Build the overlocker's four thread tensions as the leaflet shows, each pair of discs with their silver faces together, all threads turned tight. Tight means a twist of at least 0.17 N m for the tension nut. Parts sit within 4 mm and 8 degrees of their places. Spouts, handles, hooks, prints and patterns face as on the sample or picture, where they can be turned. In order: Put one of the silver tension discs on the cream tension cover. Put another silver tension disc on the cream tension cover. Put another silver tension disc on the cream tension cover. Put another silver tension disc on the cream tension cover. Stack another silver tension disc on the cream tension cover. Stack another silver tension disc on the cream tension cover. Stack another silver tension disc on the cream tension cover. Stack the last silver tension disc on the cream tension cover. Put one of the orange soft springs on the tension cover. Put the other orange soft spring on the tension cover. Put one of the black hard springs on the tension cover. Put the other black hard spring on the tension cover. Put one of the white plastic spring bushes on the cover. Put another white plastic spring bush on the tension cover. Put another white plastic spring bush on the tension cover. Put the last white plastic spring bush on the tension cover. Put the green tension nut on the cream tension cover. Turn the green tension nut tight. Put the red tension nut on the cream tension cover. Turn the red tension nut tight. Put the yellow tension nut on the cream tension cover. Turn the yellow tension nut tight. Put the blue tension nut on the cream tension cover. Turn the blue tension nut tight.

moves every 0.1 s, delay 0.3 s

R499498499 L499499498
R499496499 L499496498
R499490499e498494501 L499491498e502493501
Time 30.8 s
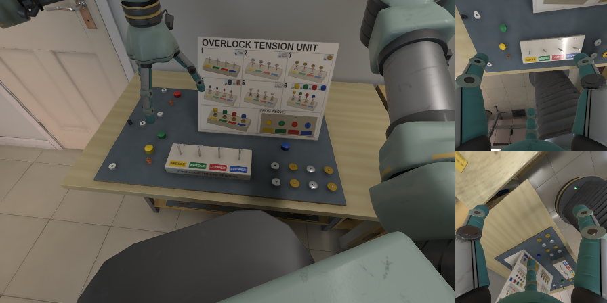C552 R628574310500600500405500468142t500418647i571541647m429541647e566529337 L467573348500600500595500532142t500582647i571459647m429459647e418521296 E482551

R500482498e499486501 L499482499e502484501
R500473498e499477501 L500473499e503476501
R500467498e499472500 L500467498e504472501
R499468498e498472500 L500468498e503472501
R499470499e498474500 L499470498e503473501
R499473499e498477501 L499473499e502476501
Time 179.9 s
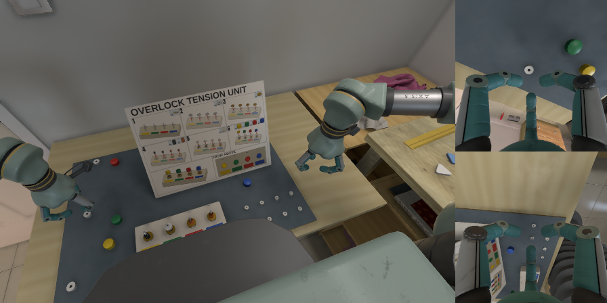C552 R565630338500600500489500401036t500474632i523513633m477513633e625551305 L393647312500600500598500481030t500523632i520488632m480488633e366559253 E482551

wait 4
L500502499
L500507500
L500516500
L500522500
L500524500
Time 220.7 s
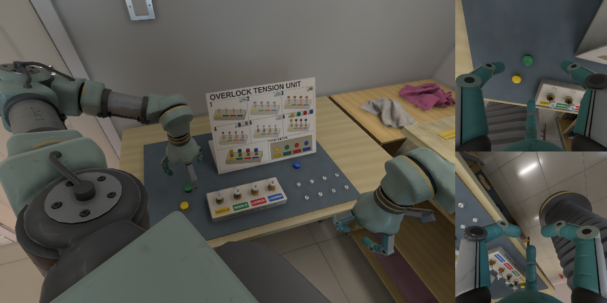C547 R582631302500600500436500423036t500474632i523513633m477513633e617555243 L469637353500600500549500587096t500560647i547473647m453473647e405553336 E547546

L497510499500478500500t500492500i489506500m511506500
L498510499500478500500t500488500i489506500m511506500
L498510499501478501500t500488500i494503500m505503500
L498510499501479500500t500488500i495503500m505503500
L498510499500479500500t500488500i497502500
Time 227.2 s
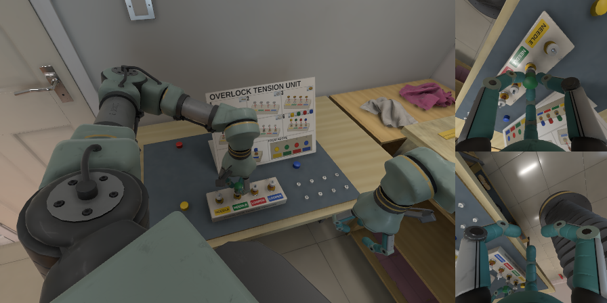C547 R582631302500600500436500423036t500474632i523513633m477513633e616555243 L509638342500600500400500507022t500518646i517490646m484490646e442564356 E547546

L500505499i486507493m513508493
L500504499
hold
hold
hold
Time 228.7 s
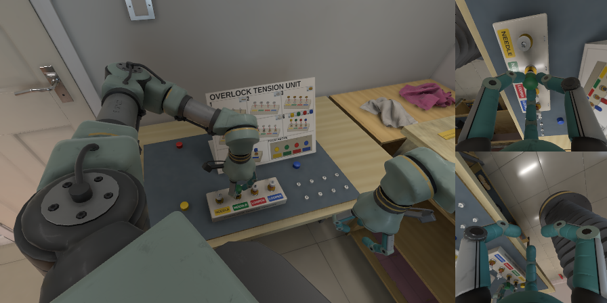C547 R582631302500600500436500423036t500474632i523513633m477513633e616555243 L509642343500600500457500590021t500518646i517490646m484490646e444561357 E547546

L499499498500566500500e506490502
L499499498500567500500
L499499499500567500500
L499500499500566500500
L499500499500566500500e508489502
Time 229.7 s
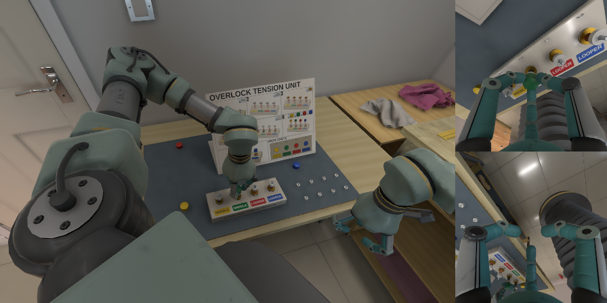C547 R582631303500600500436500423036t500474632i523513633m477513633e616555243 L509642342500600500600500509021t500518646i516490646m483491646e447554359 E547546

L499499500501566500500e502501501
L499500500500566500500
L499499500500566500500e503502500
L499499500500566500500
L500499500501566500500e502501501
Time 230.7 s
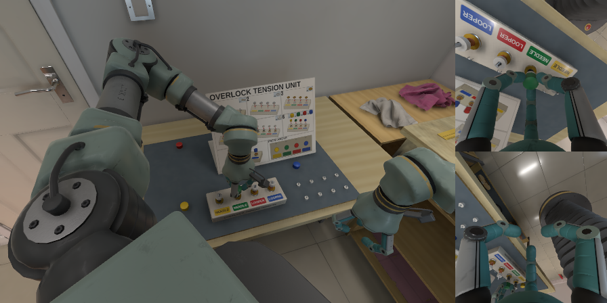C547 R582631303500600500436500423036t500474632i523513633m477513633e616555243 L509642342500600500464500407021t500518647i517491646m484491646e449551359 E547546

L500499500501557500500
L501499499500546500500t500492497i490505496m510505496
L501499499500529500500t500497499i496502499m503502499
L501498498t500501500i501500500m499500500
Lt500502500i502499500m498499500
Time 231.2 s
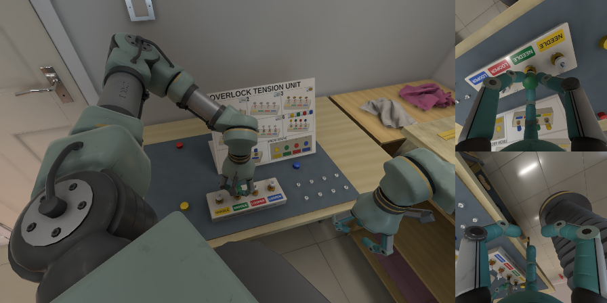C547 R582631302500600500436500423036t500474632i523513633m477513633e616555243 L509642342500600500402500481021t500518646i517491646m484490646e451548359 E547546

L500499498t500503500i502498500m498498500
Lt500504500i503498500m497497500
Lt500505500i503498500m497498500
Lm497499500
L500498498500498500500i501499500
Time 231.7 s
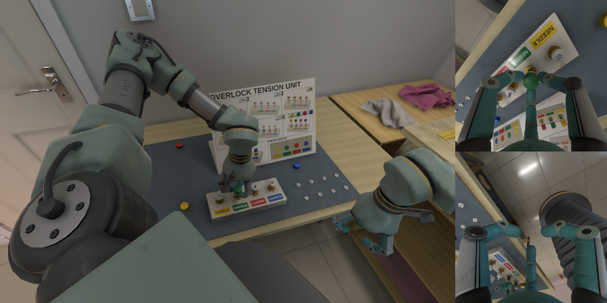C547 R582631302500600500436500423036t500474632i523513633m477513633e616555243 L509642342500600500400500493029t500522647i520489647m481489646e451547359 E547546

L500499499500487500500
L500499499500472500500
L499499499500455500500
L500498498501444500500
L500498498501437500500
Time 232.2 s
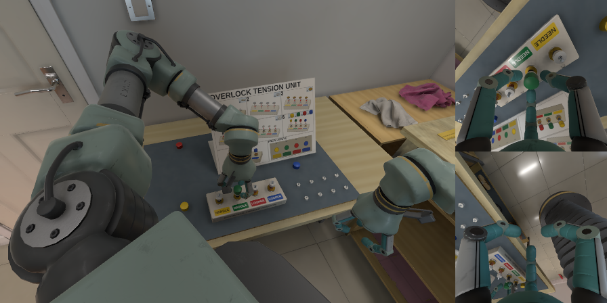C547 R582631302500600500436500423036t500474632i523513633m477513633e616555243 L509642342500600499402500479035t500526647i522488647m479488646e451548359 E547546

L500498499501435500500
L500498499500434500500
L500499499500434500500
L500499498500434500500e498510499
L500499498500434500500
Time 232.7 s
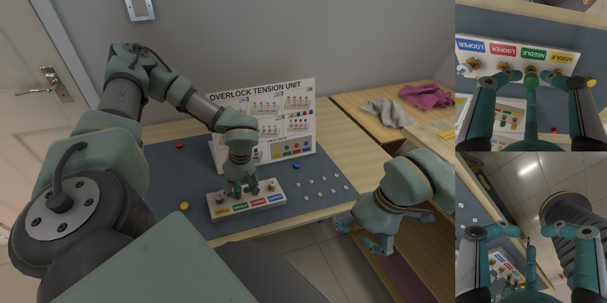C547 R582631302500600500436500423036t500474632i523513633m477513633e616555243 L509642342500600500449500414035t500526647i522488647m478488646e449553359 E547546

L500498499500434500500
L499498499501434500500
L499498499501434500500
L500498498501434500500
L500499498500433500500e499509499
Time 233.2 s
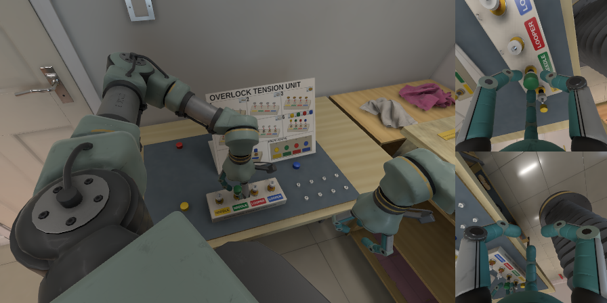C547 R582631302500600500436500423036t500474632i523513633m477513633e616555243 L509642342500600500555500416035t500526647i522488647m478488646e446558358 E547546

L500499498500433500500
L500499499500434500500
L500498499500434500500
L500498499501434500500
L500499498501434500500
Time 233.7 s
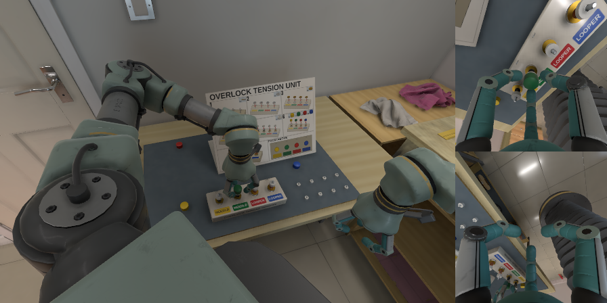C547 R582631302500600500436500423036t500474632i523513633m477513633e616555243 L509642342500600500600500502035t500526647i522488647m478488646e444562357 E547546

L500499498500434500500e500507499
L500499498500434500500
L500498499500434500500
L500498499500434500500
L500498499500434500500
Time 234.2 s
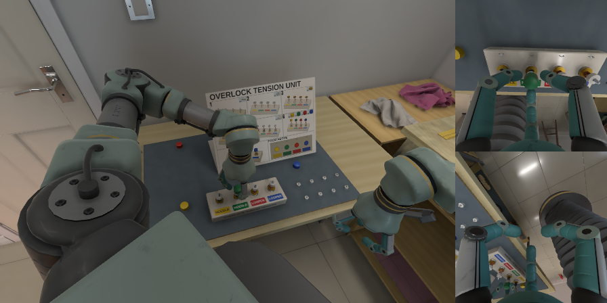C547 R582631302500600500436500423036t500474632i523513633m477513633e616555243 L509642342500600500551500586035t500526647i522488647m478488646e443566356 E547546

L500498499500434500500
L500499499500434500500
L500499498500434500500
L500499498500434501500
L500498498500435500500t500495499i496502500m503502500e501508498
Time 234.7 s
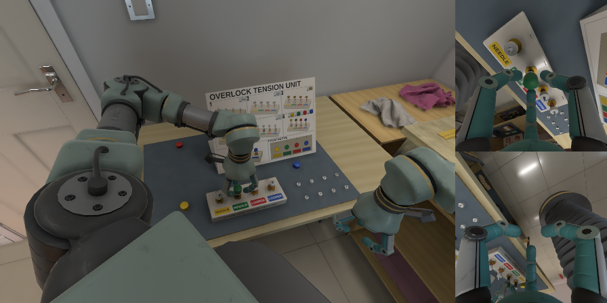C547 R582631302500600500436500423036t500474632i523513633m477513633e616555243 L509641342500600500455500589035t500526647i522488647m478488646e441570355 E547546

L500498499500443500500t500494499m504502500
L500498499501454500500t500494500i496502500
L500499499500471500500t500496500i496502500m504502500
L500499498500486500500t500501500i496502500m504502500
L500500499i498501500m501501500
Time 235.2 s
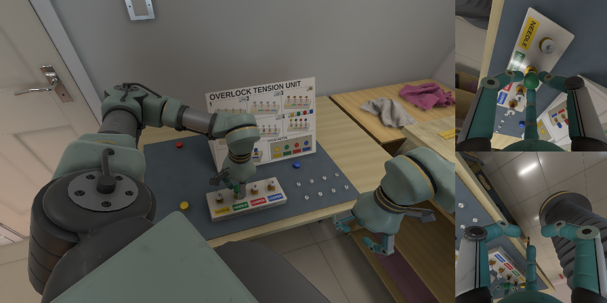C547 R582631302500600500436500423036t500474632i523513633m477513633e616555243 L509641342500600500403500524027t500521646i519489647m481489646e441574354 E547546

L500500498500502500500t500489496i489506494m510506495
L499500498500514500500t500479490i477513485m522513486
L499499498500528500500t500474486i470517478m530517478
L500499499500545500500
L500498499500556500500
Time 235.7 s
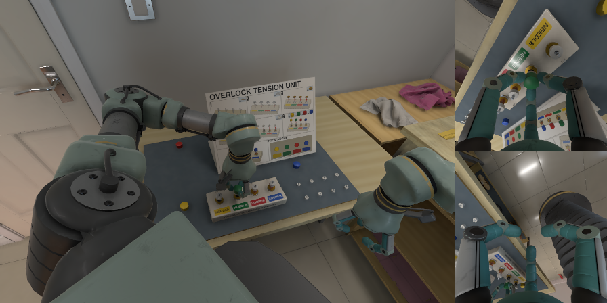C547 R582631302500600500436500423036t500474632i523513633m477513633e616555243 L509642342500600500401500511021t500519646i516491646m484491646e441575354 E547546

L500498499501563500500i473518480
L500498499501565500500
L500498499500566500500
L500498499500566500500e505487504
L500498499500567500500
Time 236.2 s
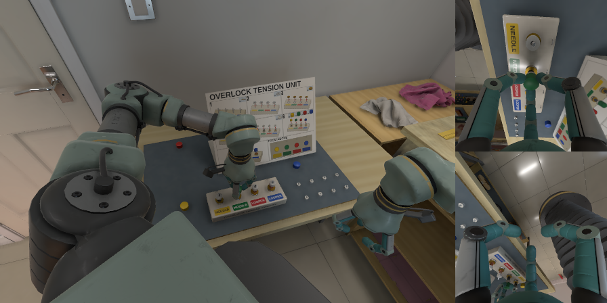C547 R582631302500600500436500423036t500474632i523513633m477513633e616555243 L509642342500600500432500573019t500518646i515490645m485491645e441572354 E547546

L500498499500567500500
L500498499500566500500
L500498499500566500500
L500498499500566500500
L500498499500566500500
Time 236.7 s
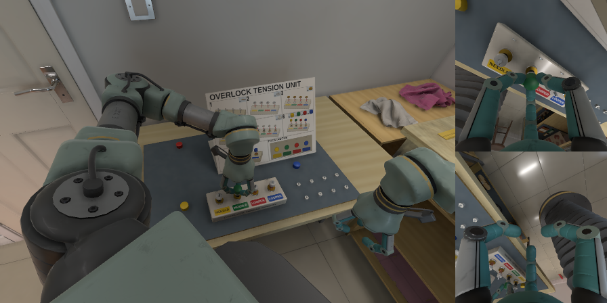C547 R582631302500600500436500423036t500474632i523513633m477513633e616555243 L509642342500600500536500593019t500518646i515490645m485490645e443567356 E547546

L500498499500566500500
L500498499500566499500e504487503
L500498499500566499500
L500498499500566499500
L500498499501566500500
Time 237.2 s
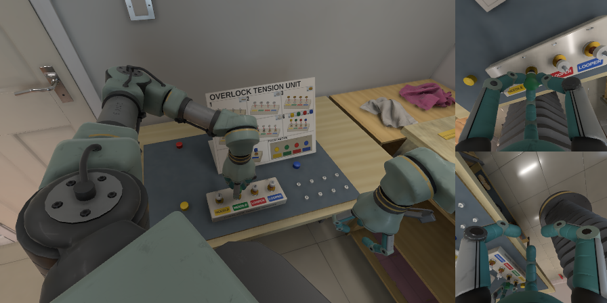C547 R582631302500600500436500423036t500474632i523513633m477513633e616555243 L509642342500600500598500519019t500518646i515490645m485490645e444563357 E547546

L500498499501566500500
L500498499500567500500
L500498498500567500500
L500498498500566500500
L500498498500566500500e508487503
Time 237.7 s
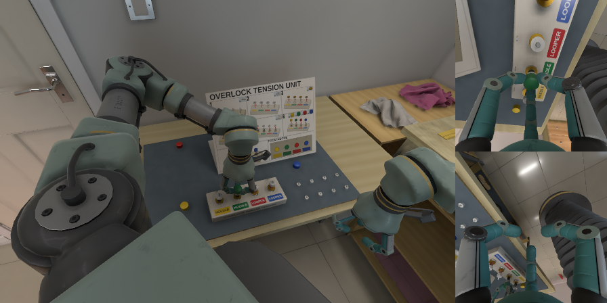C547 R582631302500600500436500423036t500474632i523513633m477513633e616555243 L509642342500600500575500434019t500518646i515490645m485491645e445559358 E547546

L500498499500566500500
L500498499500566500500
L500498498500566500500
L500498498500566500500i474518480m528516480
L500498498500566500500
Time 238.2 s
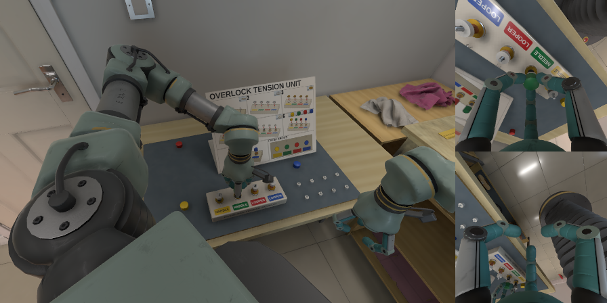C547 R582630302500600500436500423036t500474632i523513633m477513633e616554243 L509642342500600500484500401019t500518646i515490645m485491645e447554358 E547546

L500498499500565500500
L500498499500557500500
L500498499500547500500t500482490i480514486m522513486e510490501
L500497498500529500500t500493497i492505496m508505496
Lt500501500i500499500m499500500
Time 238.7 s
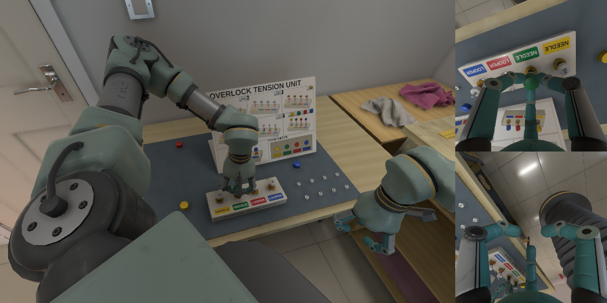C547 R582630302500600500436500423036t500474632i523513633m477513633e616554243 L509642342500600500408500460019t500518646i515491645m485490645e450549359 E547546

Lt500502500i501499500m498499500
Lt500503500i502499500m498498500
Lt500503500i503499500m498498500
hold
L499498499i502499500m498499500
